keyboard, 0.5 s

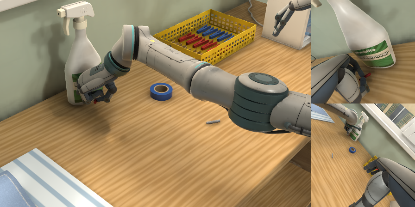R 363 477 991, 0 100 0, -91 0 40, 93, tips 15 -10 122, 21 103 119, 4 105 123, -13 105 119, -28 101 98. L -139 648 933, 1 100 7, 100 0 -5, 0, tips 18 -39 103, 20 -54 103, 7 -33 73, -8 -29 66, -17 -31 58. Camera 674, 1 57 82, 100 -2 0

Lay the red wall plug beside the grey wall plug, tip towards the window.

L> d66 r9 w1 k1 q15
